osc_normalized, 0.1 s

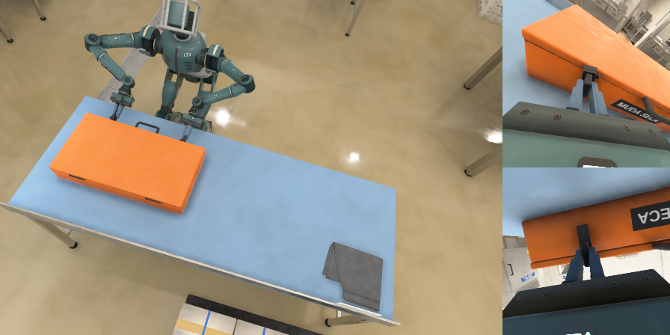R 582 -202 101, 92 -2 -38, 1 100 -3, 12. L 587 213 103, 93 -5 -36, 6 -96 26, 13. Base. Camera 1520 620 1599, -50 0 -87, -24 96 14

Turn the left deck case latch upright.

[0.000, 0.000, 0.000, 0.000, 0.000, 0.000, 0.84, 0.000, -0.014, 0.002, 0.067, 0.001, -0.026, 0.83, 0.000, 0.000, 0.000]
